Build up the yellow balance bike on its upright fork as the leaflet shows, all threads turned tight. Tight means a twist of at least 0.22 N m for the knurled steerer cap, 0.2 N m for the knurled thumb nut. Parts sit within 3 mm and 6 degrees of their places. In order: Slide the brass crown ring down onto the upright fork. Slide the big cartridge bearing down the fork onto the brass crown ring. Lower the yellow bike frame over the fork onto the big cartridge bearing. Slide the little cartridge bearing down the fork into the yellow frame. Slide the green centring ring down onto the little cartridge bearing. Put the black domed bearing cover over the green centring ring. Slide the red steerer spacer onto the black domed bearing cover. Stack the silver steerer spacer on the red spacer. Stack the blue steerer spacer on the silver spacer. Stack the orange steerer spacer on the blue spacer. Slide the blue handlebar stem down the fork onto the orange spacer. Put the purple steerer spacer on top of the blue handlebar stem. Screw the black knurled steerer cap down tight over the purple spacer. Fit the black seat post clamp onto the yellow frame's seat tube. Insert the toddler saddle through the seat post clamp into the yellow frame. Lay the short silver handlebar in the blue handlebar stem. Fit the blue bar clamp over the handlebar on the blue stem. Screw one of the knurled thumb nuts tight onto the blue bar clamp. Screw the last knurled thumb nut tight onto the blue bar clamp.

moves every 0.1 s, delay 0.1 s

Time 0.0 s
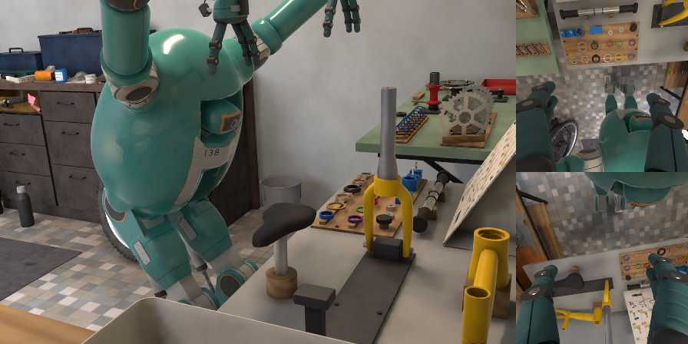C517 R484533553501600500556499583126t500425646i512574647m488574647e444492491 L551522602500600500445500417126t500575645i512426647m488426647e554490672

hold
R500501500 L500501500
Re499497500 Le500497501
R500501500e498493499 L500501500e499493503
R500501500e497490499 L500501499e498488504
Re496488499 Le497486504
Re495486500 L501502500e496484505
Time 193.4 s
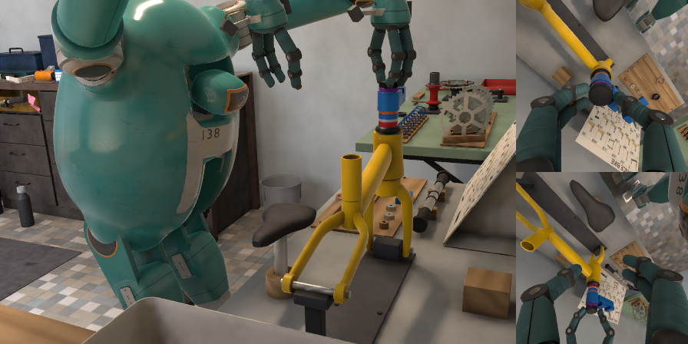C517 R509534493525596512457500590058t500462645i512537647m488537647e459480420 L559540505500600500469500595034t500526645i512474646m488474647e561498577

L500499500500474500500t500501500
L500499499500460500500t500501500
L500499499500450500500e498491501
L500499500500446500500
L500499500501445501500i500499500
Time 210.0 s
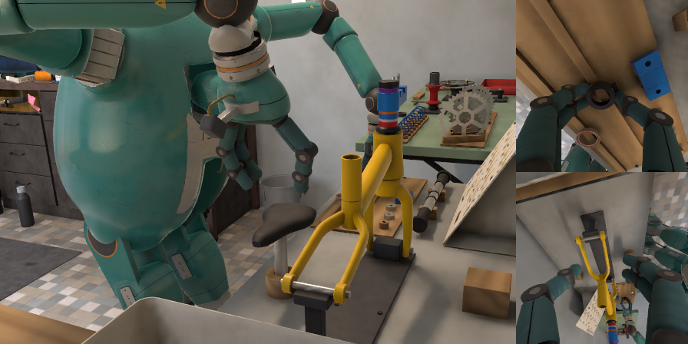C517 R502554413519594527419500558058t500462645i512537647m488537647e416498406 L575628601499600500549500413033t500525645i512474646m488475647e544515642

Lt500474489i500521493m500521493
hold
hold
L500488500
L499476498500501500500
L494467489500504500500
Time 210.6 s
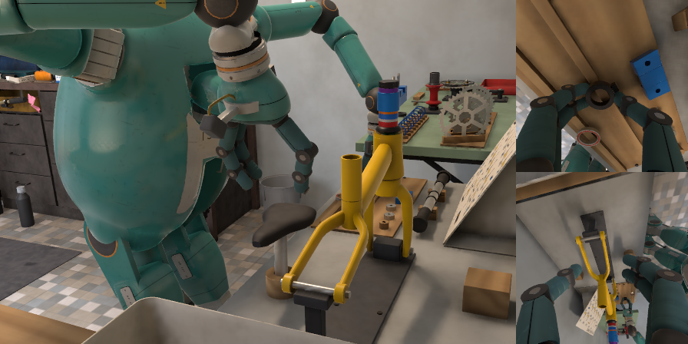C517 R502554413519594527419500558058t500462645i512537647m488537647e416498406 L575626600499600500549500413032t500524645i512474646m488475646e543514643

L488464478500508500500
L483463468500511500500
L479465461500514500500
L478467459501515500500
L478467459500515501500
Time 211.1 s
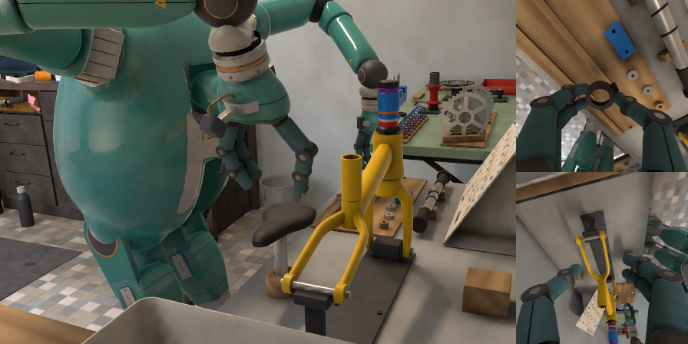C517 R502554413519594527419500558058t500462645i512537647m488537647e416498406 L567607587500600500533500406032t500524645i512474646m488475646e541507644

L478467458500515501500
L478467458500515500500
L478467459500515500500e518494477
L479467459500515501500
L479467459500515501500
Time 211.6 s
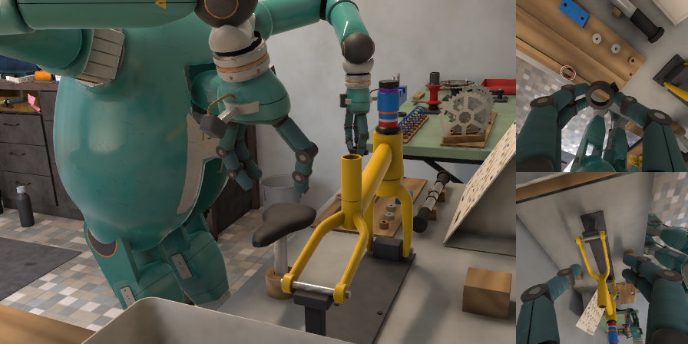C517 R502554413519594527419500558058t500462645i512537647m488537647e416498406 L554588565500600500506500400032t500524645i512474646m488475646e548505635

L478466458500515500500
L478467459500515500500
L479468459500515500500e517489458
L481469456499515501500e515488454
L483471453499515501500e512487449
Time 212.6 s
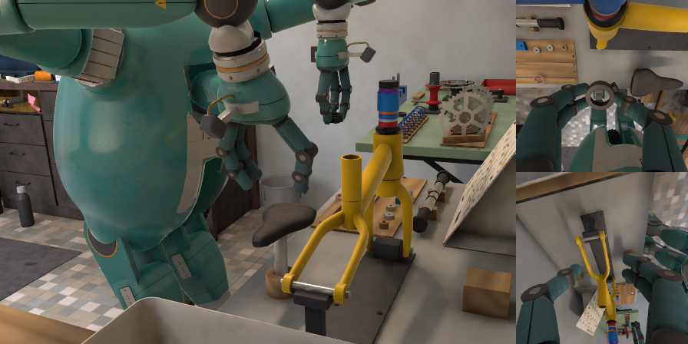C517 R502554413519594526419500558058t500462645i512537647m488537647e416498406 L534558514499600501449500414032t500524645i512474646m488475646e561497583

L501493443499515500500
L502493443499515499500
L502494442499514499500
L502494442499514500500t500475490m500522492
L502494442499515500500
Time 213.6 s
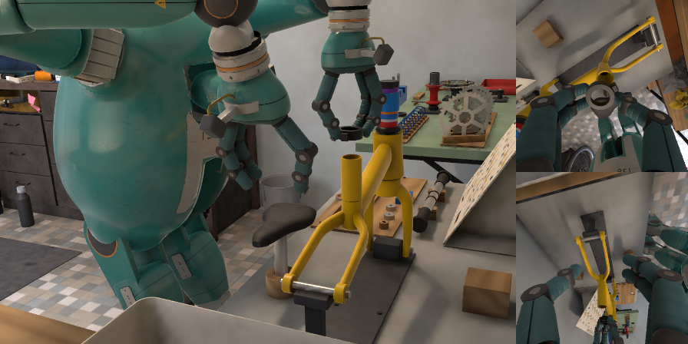C517 R502554413519594526419500558058t500462645i512537647m488537647e416498406 L532552455499600501412500452032t500524645i512474646m488475646e536500529

hold
hold
hold
L500503500
L500507500
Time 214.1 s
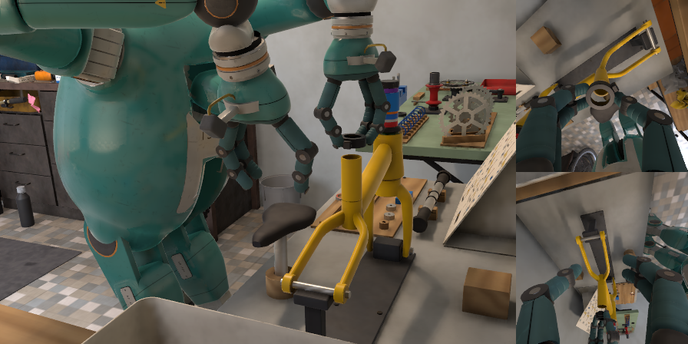C517 R502554413519594527419500558058t500462645i512537647m488537647e416498406 L533554452499600500412499453032t500524645i512474646m488475646e534501527

L499508500
L499507499
L500507499
L500509500
L500509500
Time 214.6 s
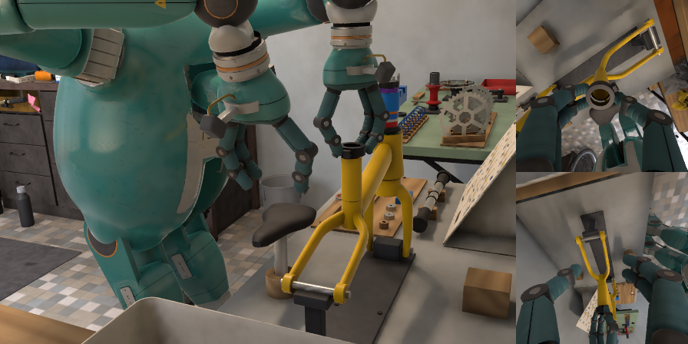C517 R502554413519594527419500558058t500462645i512537647m488537647e416498406 L532558452499600500412499453032t500524645i512474646m488475646e534503527

L500508500
L500505500
hold
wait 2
Lt500487496i500511497m500511497
Lt500499500i500501500m500501500
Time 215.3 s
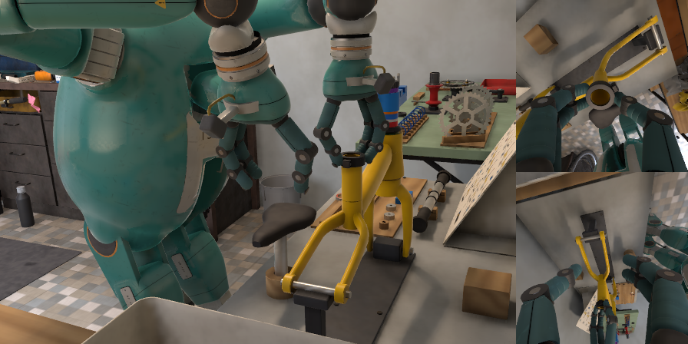C517 R502554413519594527419500558058t500462645i512537647m488537647e416498406 L532561452499600500412499453032t500524645i512474646m488475646e535505527

Lt500501500i500499500m500499500
Lt500502500i500497500m500497500
Lt500503500i500496500m500496500
Lt500507500i500494500m500494500
hold
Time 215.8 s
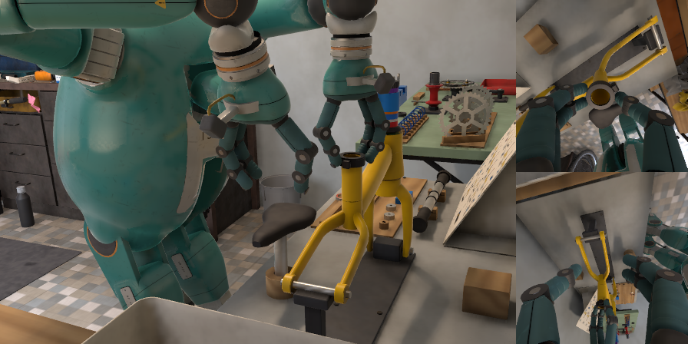C517 R502554413519594527419500558058t500462645i512537647m488537647e416498406 L532561452499600500412499453038t500527645i512471647m488472647e535505527

Li500498500m500497500
hold
hold
L500496500
L500488500
L501483500
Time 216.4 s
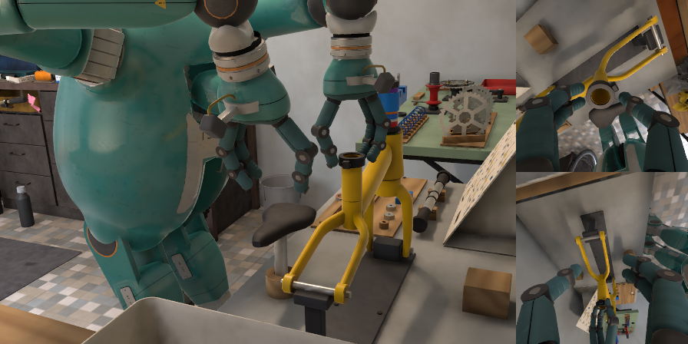C517 R502554413519594527419500558058t500462645i512537647m488537647e416498406 L532561452499600500412499453049t500533645i512467646m488468647e535505527

L500483500
L500488500
hold
hold
hold
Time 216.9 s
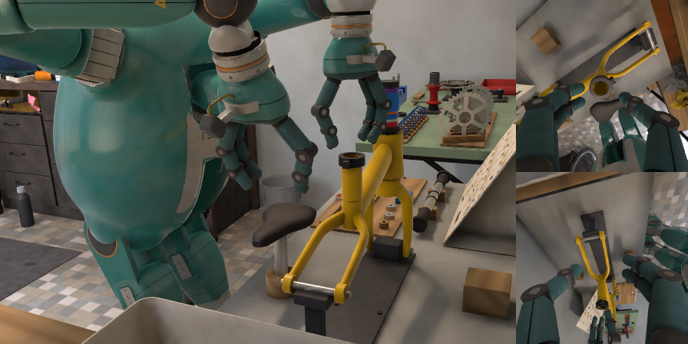C517 R502554413519594527419500558058t500462645i512537647m488537647e416498406 L532554452499600500412499453049t500533645i512467646m488468647e534501527

Lt500502501i500498501m500498501
Lt500513503i500488503m500488503
Lt500527504i500477503m500476503
Lt500532501i500466500m500466500
Lt500527498i500469497m500469497
Lt500517496
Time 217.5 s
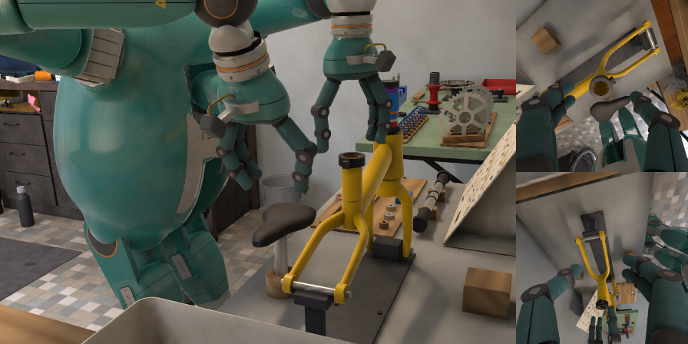C517 R502554413519594527419500558058t500462645i512537647m488537647e416498406 L532554452499600500412499453094t500557650i512446650m488446650e534501527

Lt500510497
hold
hold
L493500507500506500500t500489500i500508500m500508500
L485500514500512500500t500488500i500512500m500512500
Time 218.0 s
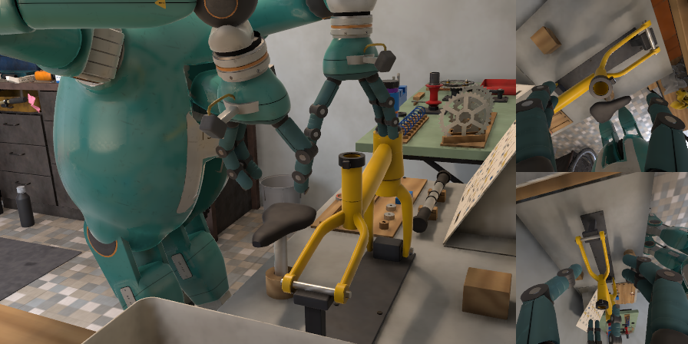C517 R502554413519594527419500558058t500462645i512537647m488537647e416498406 L532554452499600500412499453126t500575646i512426647m488427647e534501527

L478502522499518500500t500489500i500511500m500511500
L473505527499523500500t500492499i500511499m500510499
L470513530500527500500t500494500i500511500m500510500
L470521530501529500500t500494500i500504500m500504500e514507516
L472530528500530500500t500494500i500504500m500505500e512512513
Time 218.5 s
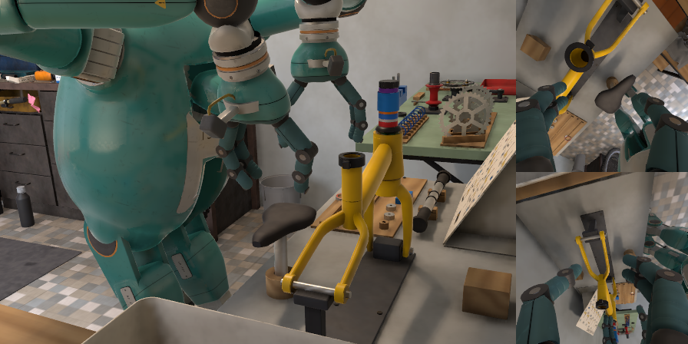C517 R502554413520594527419500558058t500462645i512537647m488537647e416498406 L521557465500600499401500488099t500559646i512444647m488443647e543502536

L474537527500531500500t500502500i500503500
L476540525500531501500t500493501i500512500m500511500
L476541524500530501500t500498500i500501500m500501500
L480540521500525500500t500493500i500505500m500505500
L485538516501519500500t500500499i500496500m500496500
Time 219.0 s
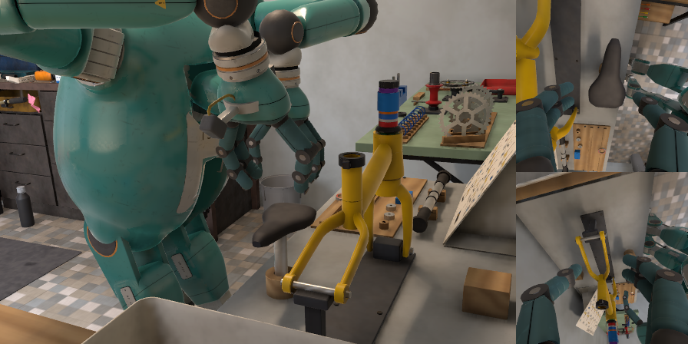C517 R502554413519594527419500558058t500462645i512537647m488537647e416498406 L507577480500600499411500545084t500553647i512452647m488452647e549512542

L491532509501512500500t500501499
L496524503500505500500
L499513501
L500504500
hold
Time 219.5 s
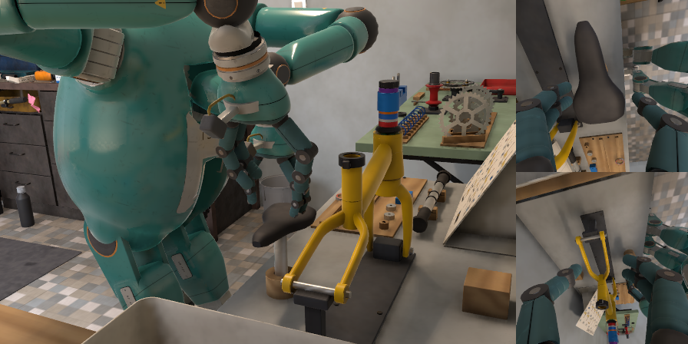C517 R502554413519594527419500558058t500462645i512537647m488537647e416498406 L503592485500600500422500562087t500553645i512449647m488448647e549520542

L500500500
L501501500
L503507497500499500500
L505515494500498500500
L505521494
L503524497500499500500
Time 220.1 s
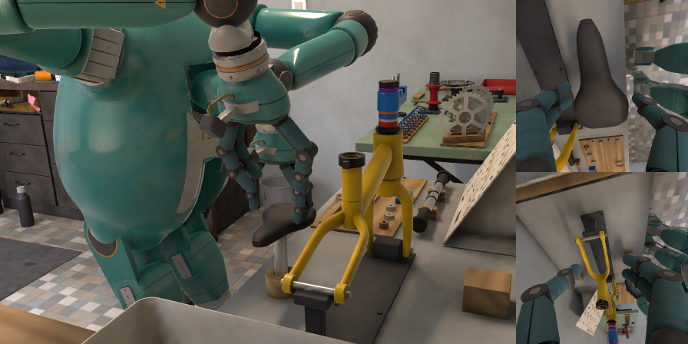C517 R502554413519594527419500558058t500462645i512537647m488537647e416498406 L504595483500600500420500561088t500553645i512449647m488448647e549522541

L501526499
L500525499
L500522500
L500518500
L500516500
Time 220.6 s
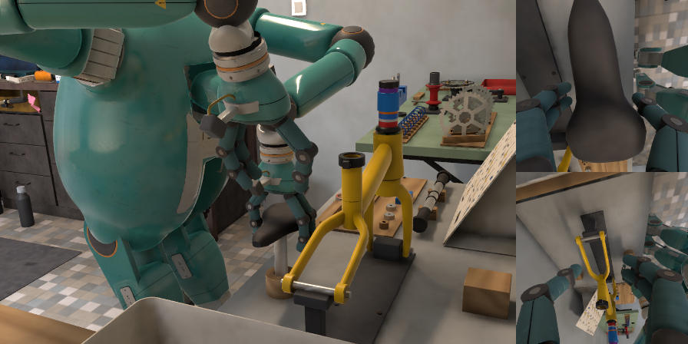C517 R502554413519594527419500558058t500462645i512537647m488537647e416498406 L504608482500600500420500560088t500553645i512449647m488448647e547530540

L500513500
L500507500
hold
hold
Lt500494500i500504500m500504500
Lt500488494i500512494m500511495
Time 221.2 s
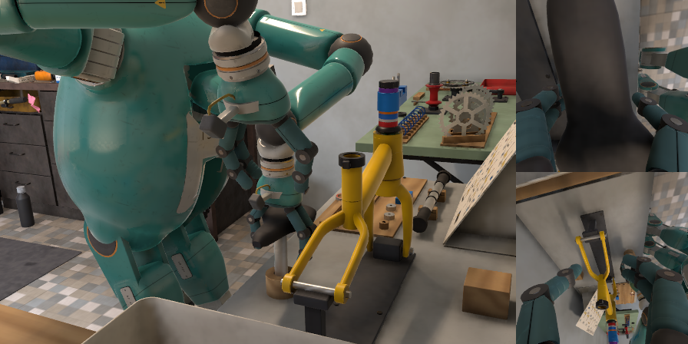C517 R502554413519594527419500558058t500462645i512537647m488537647e416498406 L504614482500600500420500560088t500553645i512449647m488448647e546533540

Lt500487493m500511495
Lt500492493i500513487m500513488
Lt500494493i500512488m500513487
Lt500489491i500511491m500512490
Lt500490492i500510496m500510495
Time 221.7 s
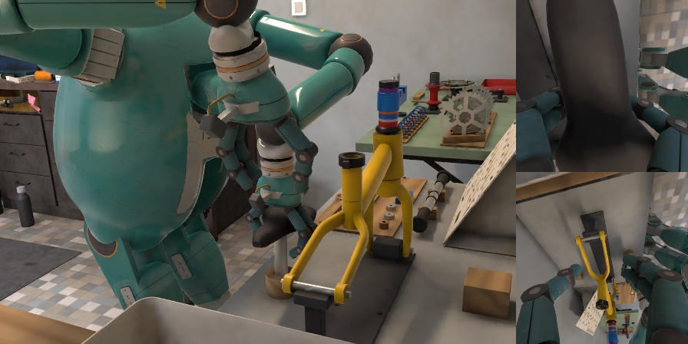C517 R502554413519594527419500558058t500462645i512537647m488537647e416498406 L504614482500600500420500560056t500539638i512466635m488466636e546533540

Li500509499m500509499
Lt500497498i500513499m500513499
Lt500497499i500513499m500513499
Lt500495500i500511499m500511499
Lt500487500i500502500m500505500
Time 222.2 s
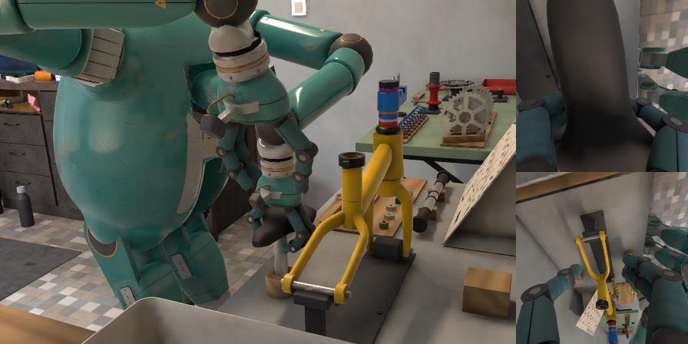C517 R502554413519594527419500558058t500462645i512537647m488537647e416498406 L504614482500600500420500560029t500528629i512483631m488482631e546533540

Lt500494500i500501500m500501500
Lt500495497i500507496m500505497
Lt500491493i500515492m500512493
Lt500490493m500513493
Lt500489493i500514492m500512493
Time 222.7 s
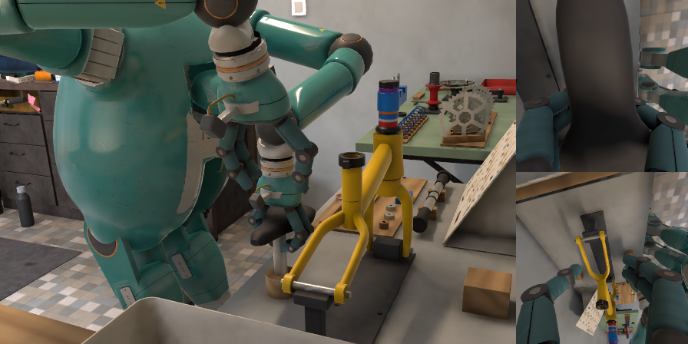C517 R502554413519594527419500558058t500462645i512537647m488537647e416498406 L505614482500600500420500560018t500521629i512486631m488487630e546533540

Lt500487492i500515491m500513492
Lt500485491i500517490m500514491
Lt500484490i500518489m500515490
Lt500480489i500522488m500519489
L499498501
L499488501
L498476501
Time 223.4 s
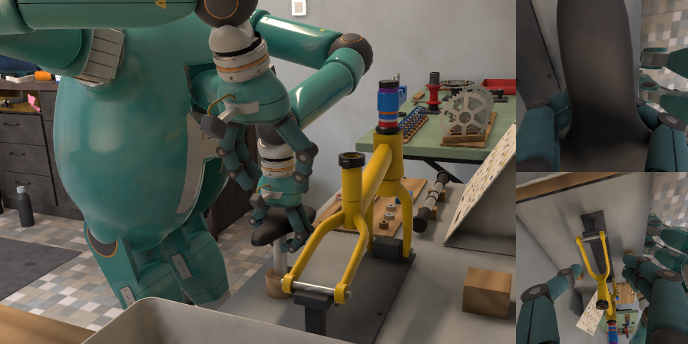C517 R502554413519594527419500558058t500462645i512537647m488537647e416498406 L505614482501600500420501560017t500521628i512486631m488488630e546533540

L498467501t500482490i500520487m500518489
L499463501501499501500t500484491i500519488m500517490
L500462499501494501500t500485492i500518489m500516491
L503463497501486501500t500487493i500517490m500514491
L505466495500478500500t500490496i500514492m500511493
